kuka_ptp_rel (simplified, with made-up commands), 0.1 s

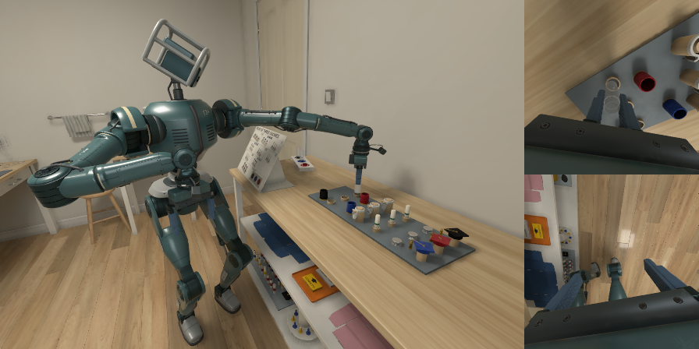R joints 70 48 -75 121 -101 97 -110, 379 -173 108, 0 0 -100, 0 -100 0, 110. L joints 93 13 118 38 -115 -75 -20, 563 514 83, 0 0 -100, 44 -90 1, 25. Torso joints 360. Base. Camera 986 -440 484, -69 63 -34, 69 73 -5

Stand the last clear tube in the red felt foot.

R: PTP_REL {A1 0.07, A2 -0.01, A3 0.05, A4 -0.01, A5 0.10, A6 0.07, A7 0.01}
L: PTP_REL {A1 3.04, A2 -1.10, A3 0.38, A4 6.60, A5 -1.02, A6 1.27, A7 -4.23}
L: GRIP(18.6)
